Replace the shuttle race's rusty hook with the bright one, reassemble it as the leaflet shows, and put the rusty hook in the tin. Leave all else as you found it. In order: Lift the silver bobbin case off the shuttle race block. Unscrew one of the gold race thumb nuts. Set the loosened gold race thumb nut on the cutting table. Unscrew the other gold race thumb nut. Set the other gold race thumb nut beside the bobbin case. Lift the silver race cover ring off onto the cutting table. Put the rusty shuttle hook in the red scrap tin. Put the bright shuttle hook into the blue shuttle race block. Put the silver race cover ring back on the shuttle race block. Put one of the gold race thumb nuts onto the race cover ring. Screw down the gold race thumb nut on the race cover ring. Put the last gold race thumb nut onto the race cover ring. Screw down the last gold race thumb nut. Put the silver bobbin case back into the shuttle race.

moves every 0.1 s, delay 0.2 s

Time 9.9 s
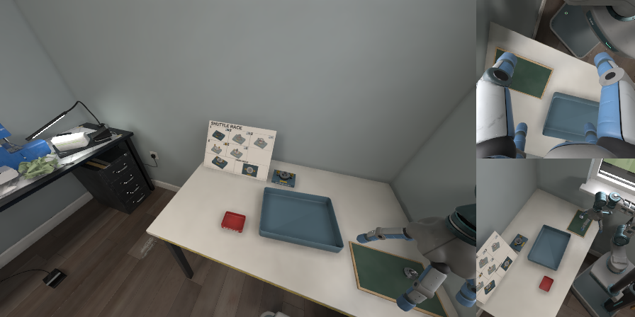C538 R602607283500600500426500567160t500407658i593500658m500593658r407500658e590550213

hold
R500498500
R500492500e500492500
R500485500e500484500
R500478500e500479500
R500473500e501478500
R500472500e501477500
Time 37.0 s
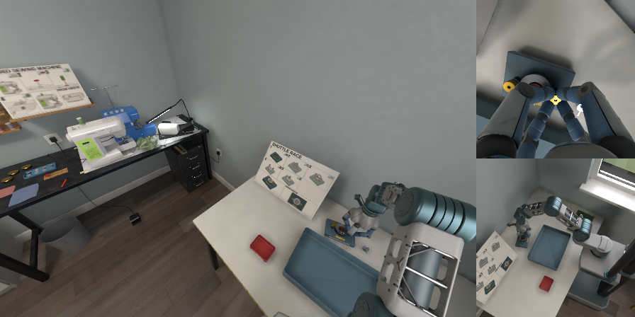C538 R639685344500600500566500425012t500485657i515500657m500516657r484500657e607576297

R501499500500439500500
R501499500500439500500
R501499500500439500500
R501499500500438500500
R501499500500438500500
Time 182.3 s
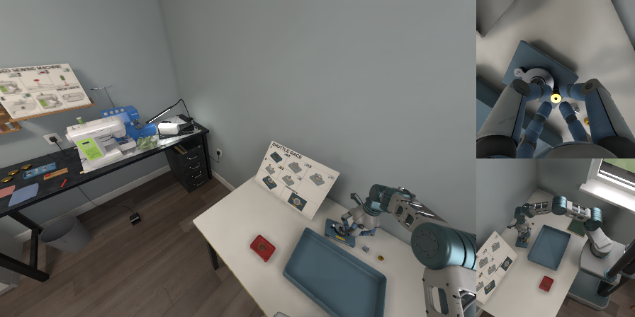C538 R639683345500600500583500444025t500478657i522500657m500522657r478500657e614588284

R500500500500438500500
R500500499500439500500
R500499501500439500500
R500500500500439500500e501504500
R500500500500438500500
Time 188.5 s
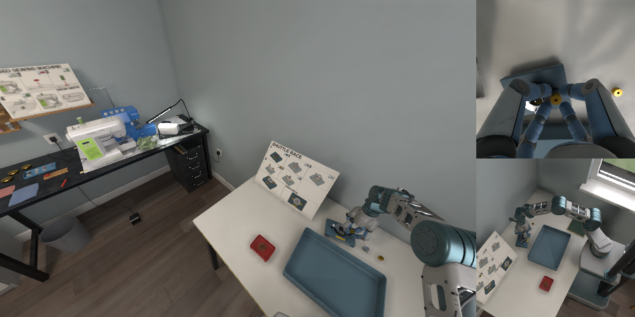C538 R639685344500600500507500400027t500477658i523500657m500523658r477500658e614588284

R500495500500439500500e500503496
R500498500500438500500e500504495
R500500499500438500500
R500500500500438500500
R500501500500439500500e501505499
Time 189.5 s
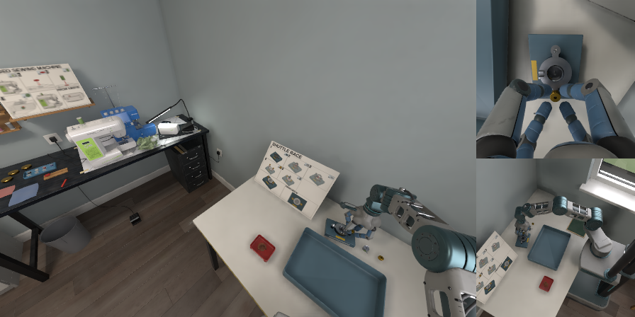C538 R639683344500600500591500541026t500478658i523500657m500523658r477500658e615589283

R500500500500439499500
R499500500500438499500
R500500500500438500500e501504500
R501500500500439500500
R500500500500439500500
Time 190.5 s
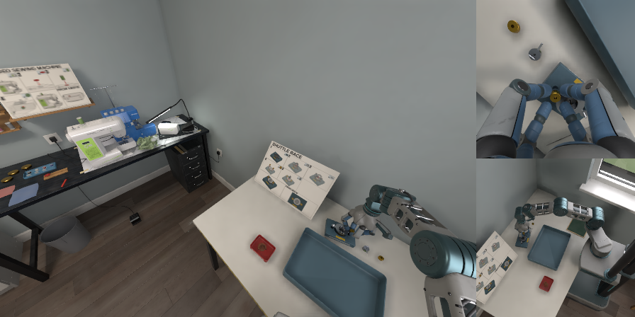C538 R639683344500600500411500546026t500478658i523500657m500523658r477500658e615593281

R500503500500439499500
R500503500500442499500t500505500i495500500m500494499r505500500
R500502500500463500500
R500501500500486500500t500505500m500494500r505500500
Rt500505500i495500500m500495500r505500500
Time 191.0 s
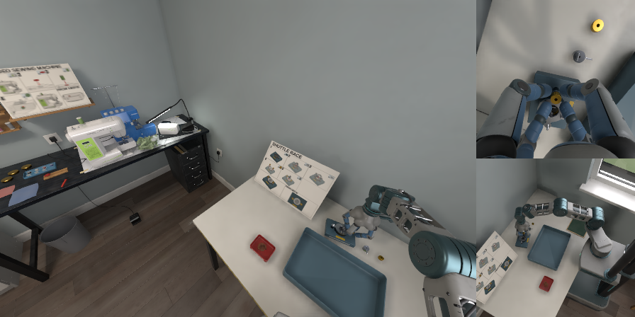C538 R639684344500600500419500441025t500478658i522500657m500522658r478500658e615594281

Rt500505500i495500500m500498500r505500500
Rt500501500i495500500m500501500r501500500
Rt500505497i494500496m500492496r507500496
Rt500509494i488500492m500485492r514500492
R499500500500504500500t500513493i483500489m500479489r520500489
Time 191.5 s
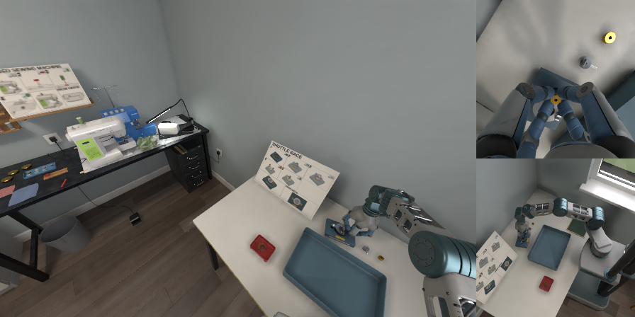C538 R639684344500600500427500432015t500484658i517500658m500518658r483500659e615594282

R500500500500525500500t500512494m500481490r518500490e500502499
R500499500500548500500t500511494
R500499500500559500500
R500499500500561500500e500498500
R499499500500562500500
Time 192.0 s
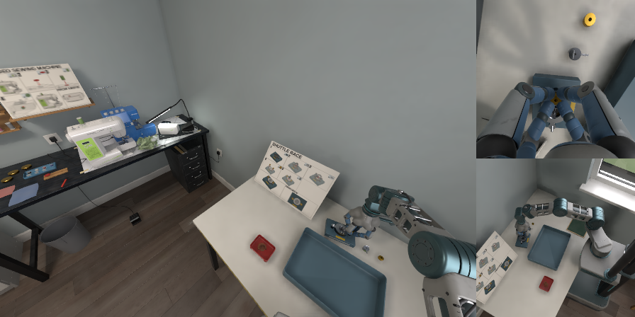C538 R639685344500600500404500471012t500485657i516500657m500516657r484500657e615594282

R500499500500562500500
R500499500500562500500e500497501
R500499500500561500500
R500499501500561500500
R500499501500562500500e500499501
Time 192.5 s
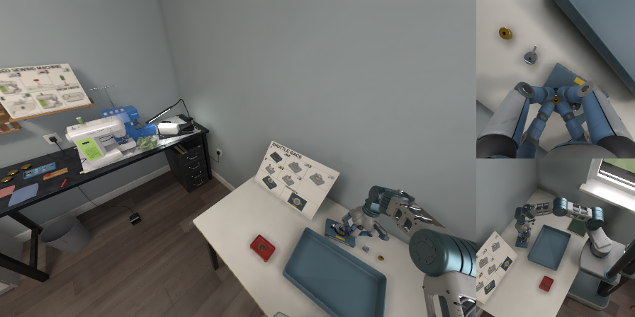C538 R639685344500600500433500574012t500485657i516500657m500516657r484500657e615592282

R500499501500562500500
R500499500500561500500
R500499501500561500500e500498501
R500499501501562500500
R500499500501562500500
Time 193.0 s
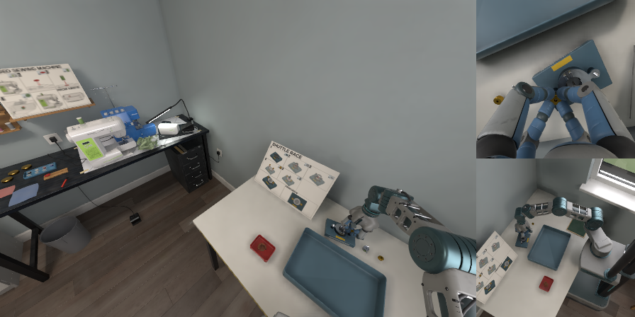C538 R639685344500600499537500593012t500485657i516500656m500516657r484500657e614591283

R500499500500561500500e500499500
R500499501500561500500
R500499500501562500500
R500499500501562500500
R500499500500562500500
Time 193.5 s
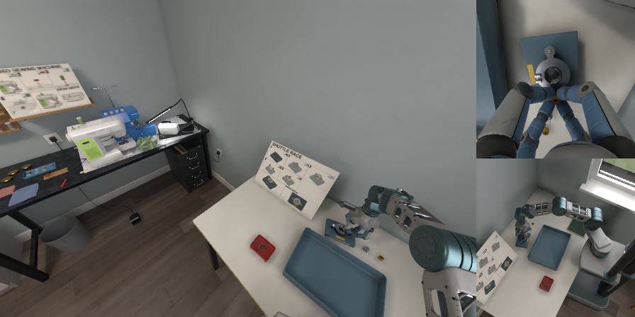C538 R639685344500600500600500507012t500485657i516500656m500516657r484500657e614590283

R500499500500561500500e500499501
R500499500500561500500
R500499500501562500500
R500499500500558500500t500508496i488500494m500486493r514500493
R500499500500537500500t500503499i496500498m500495498r505500498
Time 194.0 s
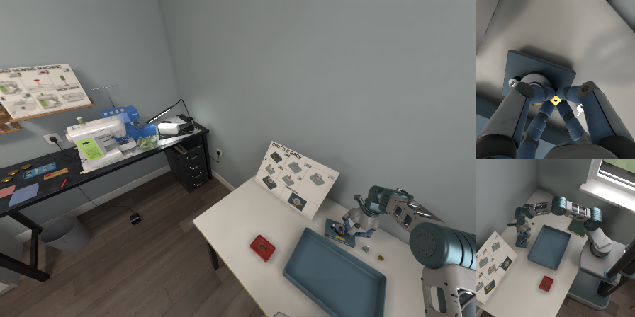C538 R639685345500600500549500413012t500485657i516500656m500516657r484500657e614589284

Rt500499500i501500500m500501500r499500500
Rt500497500i503500500m500503500r497500500
Rt500495500i505500500m500505500r495500500
R500500500500500500500
Rt500497500i502500500
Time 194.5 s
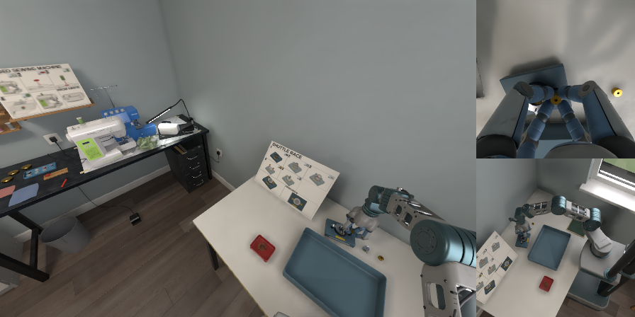C538 R639685345500600500507500400017t500483657i518500657m500518658r482500658e614588285

Rt500498500r498500500
Ri501500500
hold
Rm500501500
hold
Rt500499501
hold
R500498500500487500500t500499500e500503497
R500495500500463500500
R500494500500445500500
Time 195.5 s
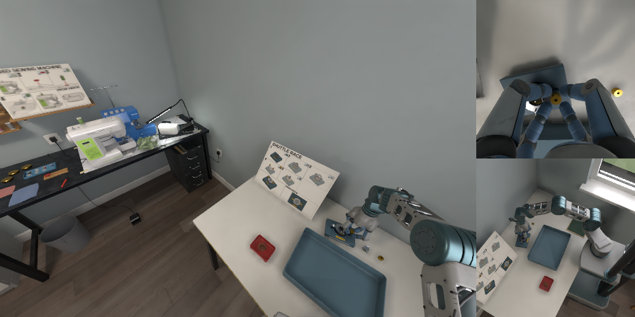C538 R639685345500600500507500400026t500478658i522500657m500523658r478500658e614588285

R500497500500439500500
R500499500500438500500e500504496
R500500499500438500500
R500500500500439500500
R500500500500439500500
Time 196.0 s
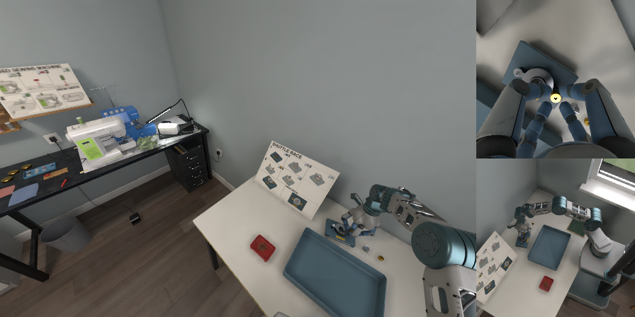C538 R639683344500600500583500444026t500477657i522500657m500523658r478500658e614588283

R500500500500438500500e501504499
R500500499500438500500
R500500500500439500500
R500500501500439500500
R500500500500439500500e501506499
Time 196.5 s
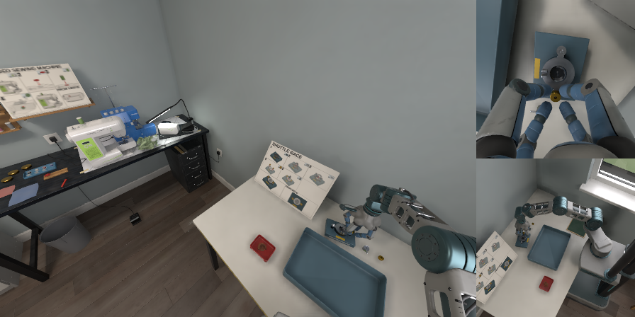C538 R639683344500600500586500551026t500477657i522500657m500523658r478500658e614590282

R500500500500438500500
R500500500500438499500
R500500501500439499500
R499500500500439500500e500504498
R500500499500439500500
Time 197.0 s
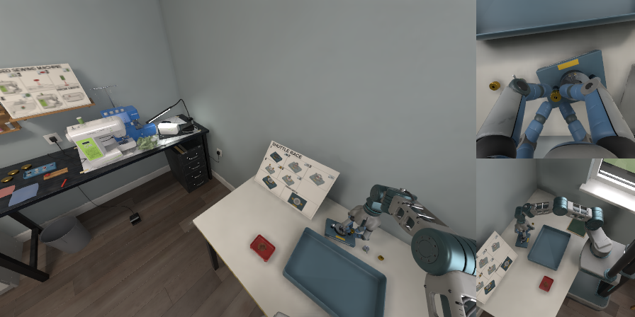C538 R639683345500600500491500600026t500477657i522500657m500523658r478500658e615591282

R500500499500438499500
R500500501500438499500
R500501501500439500500e501504501
R500502500500439500500
R500503499500439500500
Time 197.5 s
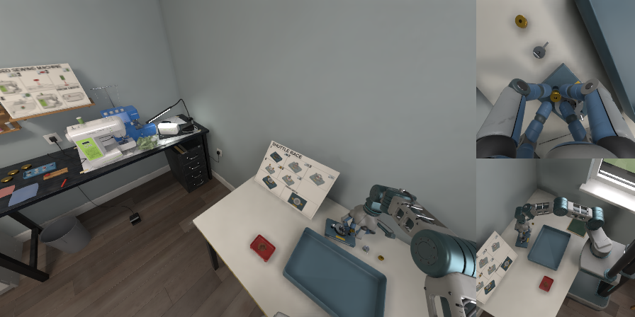C538 R639683344500600500406500535026t500477657i522500657m500523658r478500658e615592281

R499504500500438499500e498505498
R500503500500452499500t500505500i496500501m500494500r505500500
R500501499500476500500
R501500500m500494500r505500500
Rt500505500i495500500m500494500r505500500
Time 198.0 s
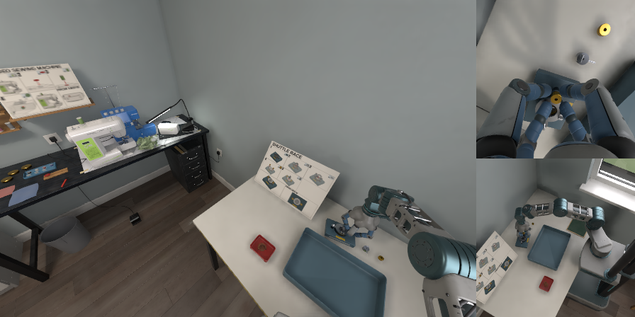C538 R639685344500600500423500436025t500478657i522500657m500522658r478500658e615595281

R500500500500500500500t500505500i494500500m500499500r505500500
Rt500503500i494500500m500499499r506500500
Rt500503498i494500497m500492496r505500497
Rt500507496i488500493m500485493r512500493
Rt500511493i482500488m500479489r518500488
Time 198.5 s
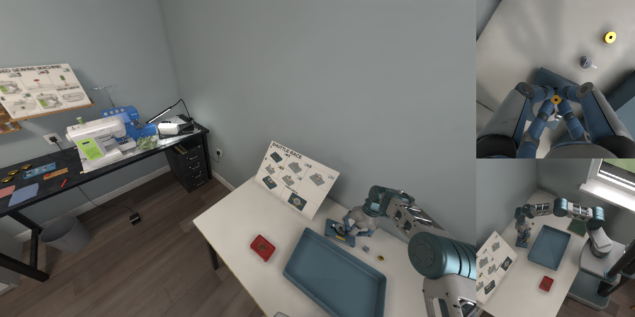C538 R639685345500600500427500432015t500484658i517500659m500518659r484500659e615594281

Ri481500489r518500489
R500500500500514500500t500511494
R500500500500538500500i482500490
R500500500500555500500e500499500
R500499500500560500500
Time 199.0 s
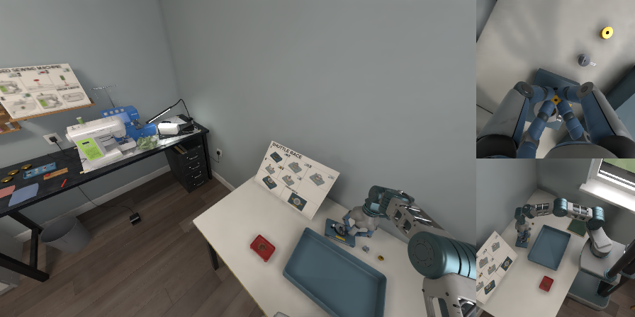C538 R639685344500600500418500443012t500484657i516500657m500516658r485500657e615594281

R500499500500561500500
R500500500500562500500e500497501
R500500500500562500500
R500499500500561500500e500499501
R500499500500561500500
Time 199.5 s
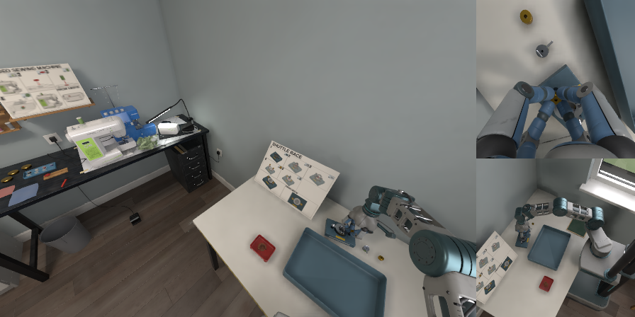C538 R639685344500600500412500548012t500484657i516500657m500516658r485500657e615593282

R500500500500562500500
R500500500500562500500e500499502
R500499500500561500500
R500499500500561500500
R500500501500562500500e500499502
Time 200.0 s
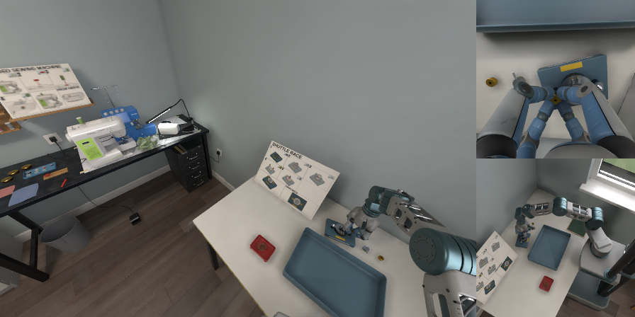C538 R639685344500600500505500600012t500484657i516500657m500516658r485500657e615592282

R500500501500562500500
R500499501501561500500
R500500501501561500500
R500500501500562500500e500499501
R500499501500562501500
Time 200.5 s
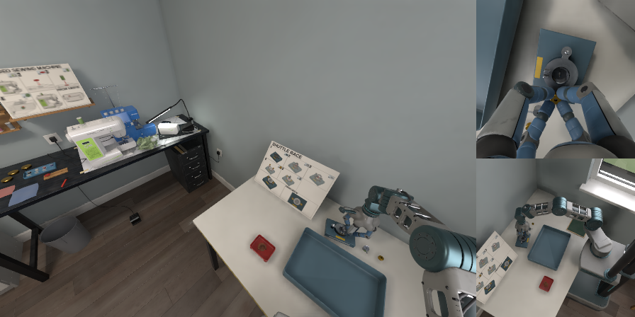C538 R639685344500600500592500539012t500484657i516500657m500516658r485500657e614590283

R500500501501561500500
R500500501501561500500e500498500
R500499501500562500500
R500499500500562500500
R500500500500562500500
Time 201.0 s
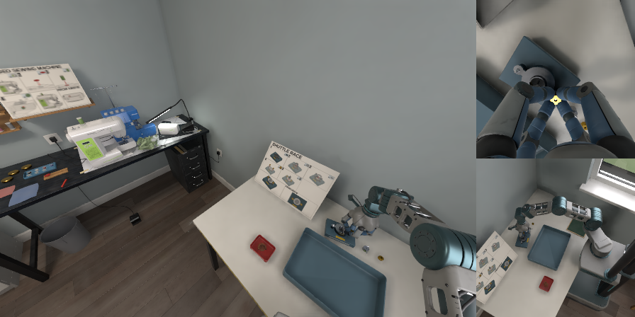C538 R639685344500600500575500434012t500484657i516500657m500516658r485500657e615589284

R500500500500548500500t500505497i491500495m500490495r509500495e500499500
R500499501500524500500t500501500i499500500m500501500r499500500
Rt500498500i502500500m500502500r498500500
R500500500500501500500t500496500i504500500m500504500r496500500
Rt500495500i505500500m500504500r496500500
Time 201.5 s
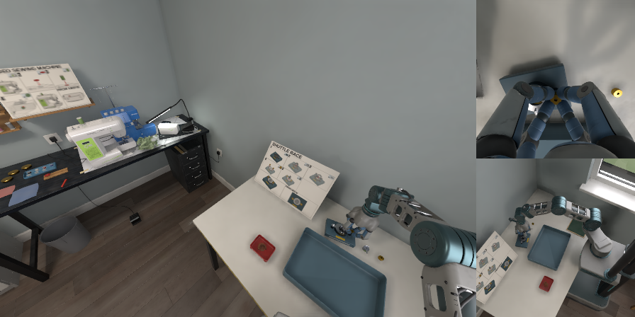C538 R639685345500600500507500400015t500484657i517500658m500517658r483500657e614588285

Rt500497500
Rt500498501i503500500m500503500r497500500
R500500500
Rt500499501
Rt500499500m500500499r499500500
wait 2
R500498500
R500496500
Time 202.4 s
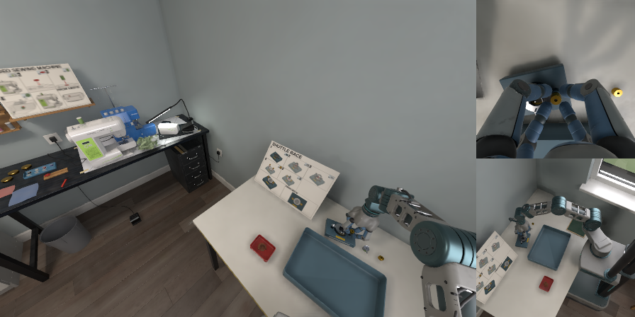C538 R639685344500600500507500400025t500478657i522500658m500522657r478500657e614588285

R500492499500499500500
R501489499500497500500
R503490497500490500500
R506493494500480500500
R508495491500470500500
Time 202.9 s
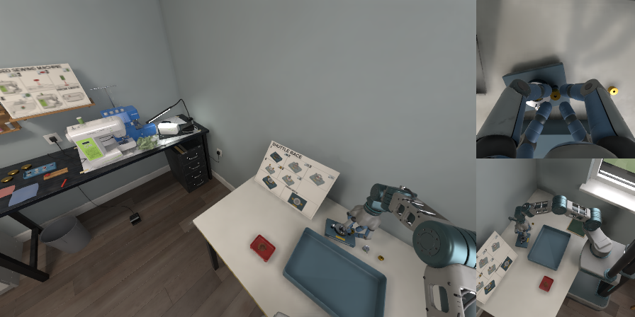C538 R639681344500600500511500401025t500478657i522500658m500522657r478500657e614586284

R511496489500463500500
R512499487500458500500e506501488
R513501486500455500500e507503488
R513502486500454500500e507503489
R513502487500454500500
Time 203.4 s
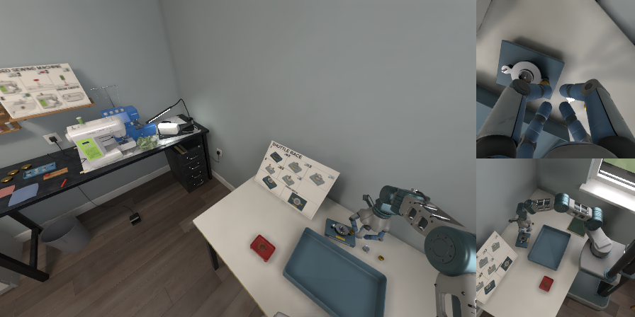C538 R644680339500600500567500426025t500478657i522500658m500522657r478500657e616585279

R513503486500453500500
R513503486500453500500
R513504486500454500500
R513505486500454500500
R513506486499454500500e507507492
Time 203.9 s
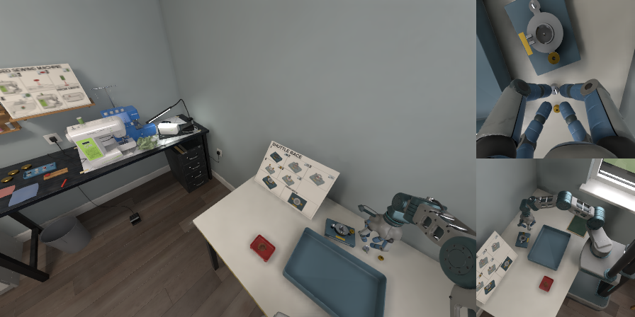C538 R651681332500600501600500502025t500478657i522500658m500522657r478500657e620586274

R513507486499454500500e506509490
R513508487500454500500
R513509487500454500500
R512510487500457500500
R510511488500462500500
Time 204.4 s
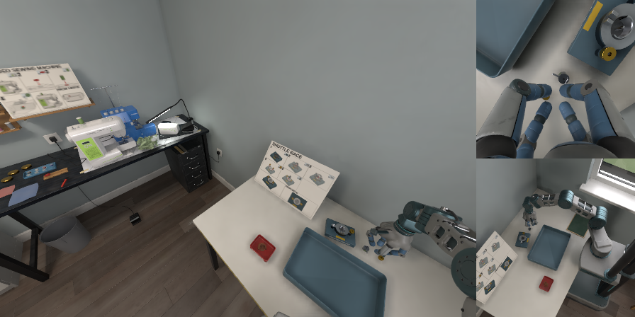C538 R658684325500600500565500576025t500478657i522500658m500522657r478500657e623588269

R508512491500469500500
R506512494500477500500
R504510496500486499500
R502507498500494499500
R500504499500498500500
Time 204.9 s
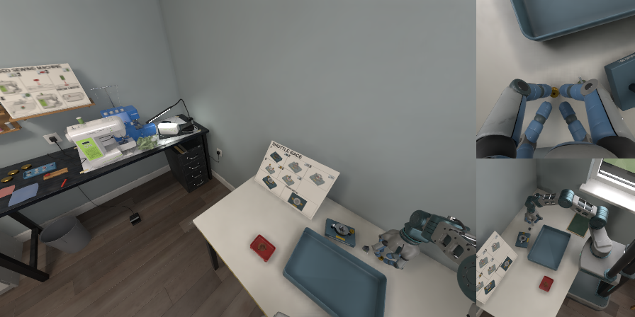C538 R662691319500600500514500599025t500478657i522500658m500522657r478500657e627591267

hold
R500500500
hold
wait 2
R500502500
R500504500
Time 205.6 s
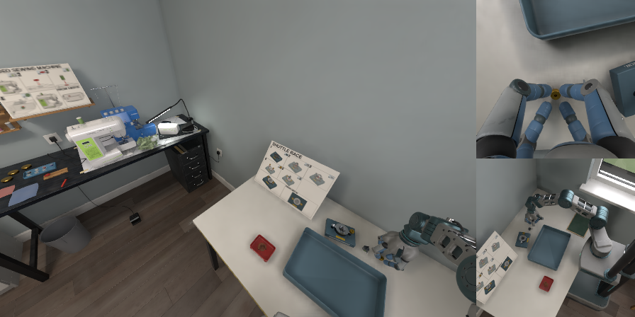C538 R663692319500600500510500599025t500478657i522500658m500522657r478500657e627592267

R500506501
R500508500
R500507500
R501505500
hold
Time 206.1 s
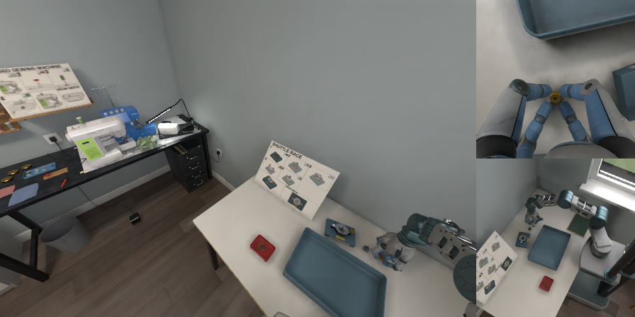C538 R663695319500600500510500599025t500478657i522500658m500522657r478500657e627593268

hold
Rt500505500i495500500m500496500r505500500
hold
Rt500505500i495500500m500496500r505500500
Rt500505500i495500500m500496500r505500500
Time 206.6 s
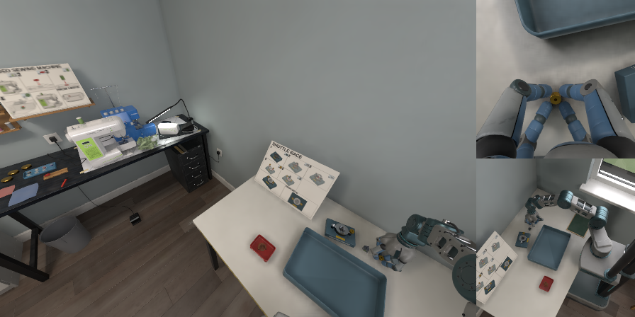C538 R663696319500600500510500599022t500480658i521500658m500521657r479500658e628594268

Rt500505500i495500500m500496500r505500500
Rt500501500i499500500m500495500r501500500
Rt500504497i493500496m500494497r507500496
Rt500509495i486500492m500487493r514500492
Rt500513493i480500489m500482489r519500489
Rt500512494i482500490m500483490
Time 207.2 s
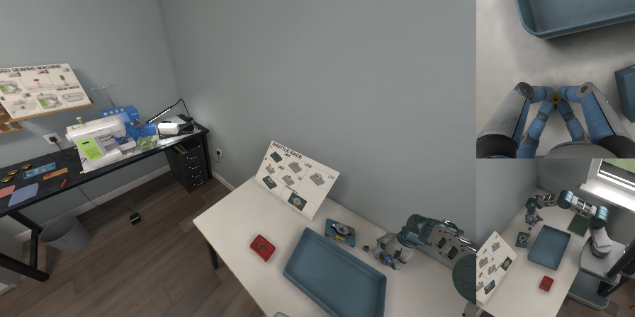C538 R663696319500600500510500599014t500484658i517500658m500517658r483500658e628594268

hold
hold
R500498500
R499495500500499500500
R498490501500496500500
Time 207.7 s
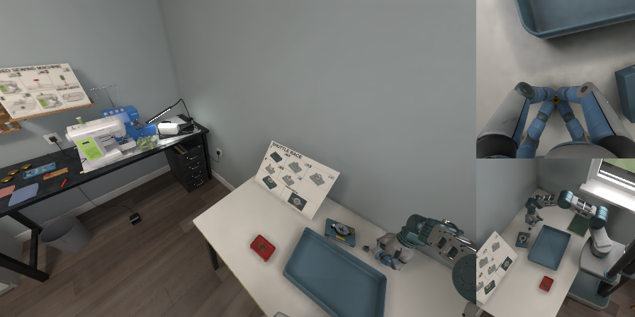C538 R663696319500600500510500599012t500485657i516500657m500516657r484500657e628594268

R496485504500492500500e495495496
R491483507500485500500
R486482511500477500500
R482482515500469500500
R479483518500463500500
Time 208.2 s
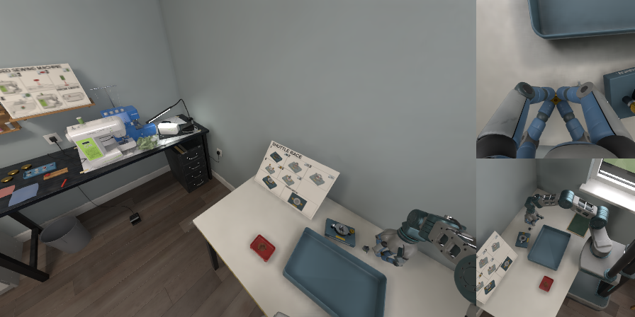C538 R660689321500600500494500600012t500485657i516500657m500516657r484500657e626592267

R478485519500460500500
R477488520499458500500
R476490520500458500500e488500509
R477491520500458500500e488501508
R477491519500458500500e489502511
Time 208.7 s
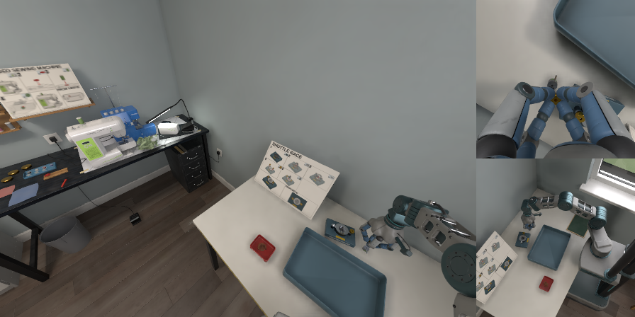C538 R649681331500600500431500572012t500485657i516500657m500516657r484500657e620587271

R476493520500458500500
R476495520500458500500
R476495520500457500500
R477497520500457500500
R477498520500458500500
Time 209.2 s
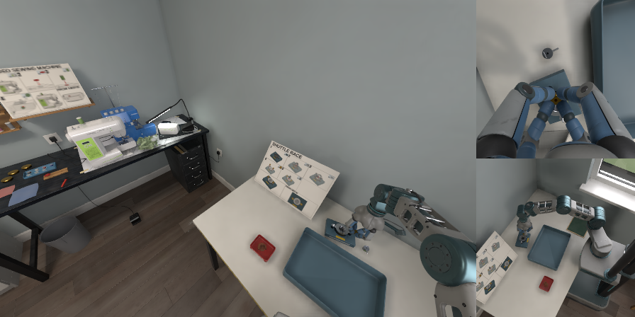C538 R637677341500600500400500503012t500485657i516500657m500516657r484500657e614588277

R478500519500460500500
R479502517500463500500e490508511
R483505514501469500500
R488507510501477500500
R492508506500486500500
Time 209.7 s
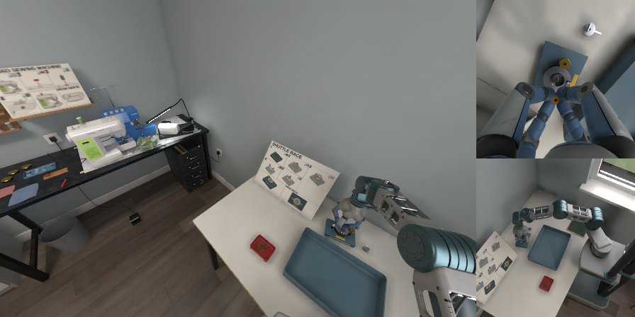C538 R625678351500600500423500436012t500485657i516500657m500516657r484500657e608590284

R496507504500493500500
R498504501501497500500
hold
R500500500500500500500
hold
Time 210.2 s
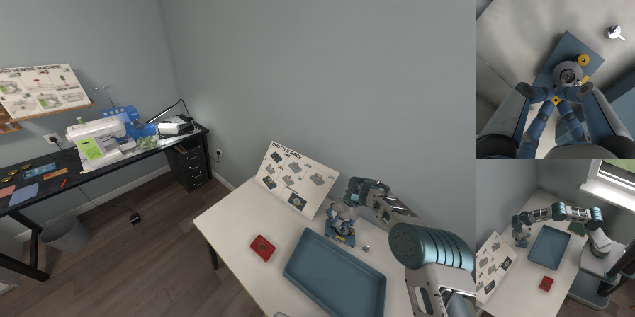C538 R622681354500600500437500422012t500485657i516500657m500516657r484500657e606593287

R500500500
hold
hold
hold
R500502500
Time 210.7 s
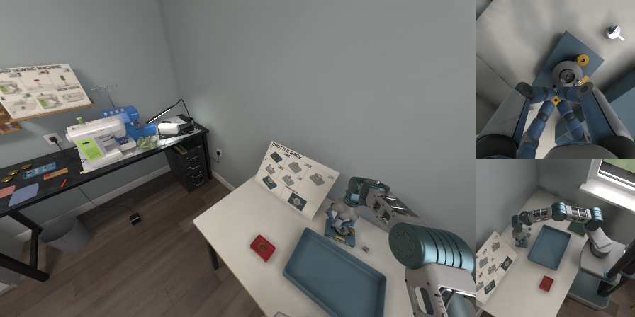C538 R622681354500600500437500422012t500485657i516500657m500516657r484500657e606593287

R500503500
R500504500
R500504500
R500504500
R500504500
R500504500
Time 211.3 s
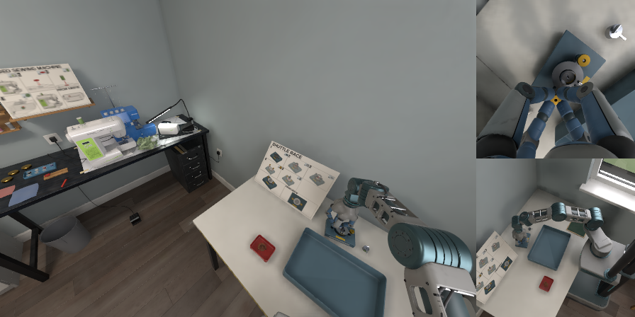C538 R622683354500600500437500422012t500485657i516500657m500516657r484500657e606593287

R500503500
hold
hold
R500500500500525500500
R501500500500550500500e500499499
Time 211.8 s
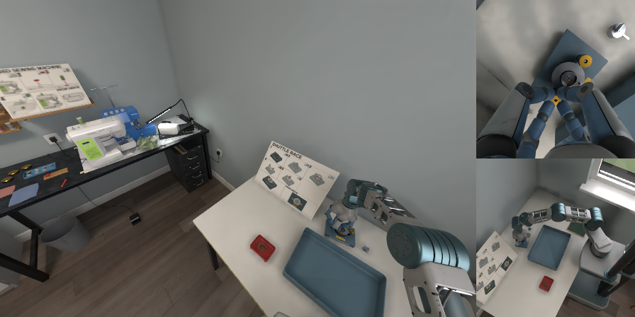C538 R622684354500600500437500422012t500485657i516500657m500516657r484500657e606594288

R501500500500560500500
R500500500500561500500t500510495i482500490m500482490r517500491
R500500500500562500500e500500502
R500500500500562500500
R500500500500562500500
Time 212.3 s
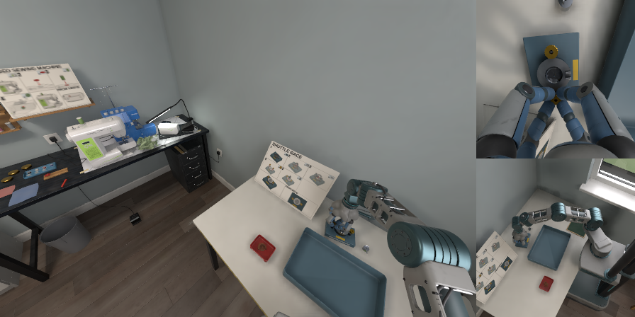C538 R622684353500600500400500490012t500485657i516500657m500516657r484500657e606593288

R500500500500562500500
R500500500500561500500e500500500
R500500500500561500500
R500500500500562500500
R500500500500562501500
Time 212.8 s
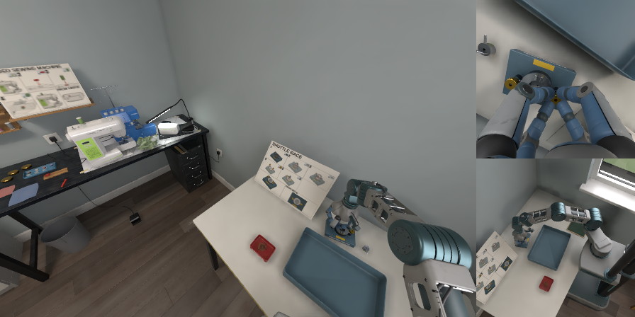C538 R622684353500600500448500586012t500485657i516500657m500516657r484500657e606592288

R500500500501561501500e502500500
R500500500500561500500
R500500500500562500500
R500500501500562500500
R500500501500561500500e500500501
